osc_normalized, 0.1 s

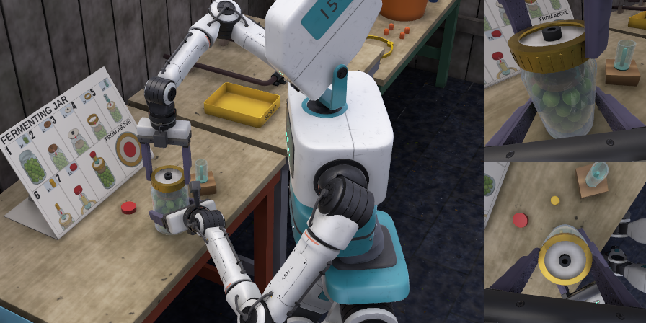R 447 -151 965, 0 0 -100, -98 20 0, 91. L 448 -152 856, 43 -78 -45, -88 -48 0, 97. Base. Camera 277 1399 2129, -1 -81 -59, -100 3 -1

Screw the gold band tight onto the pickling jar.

[0.000, 0.000, 0.000, 0.000, 0.000, 0.000, -0.61, 0.000, 0.000, 0.000, 0.000, 0.000, 0.000, -0.37, 0.000, 0.000, 0.000]
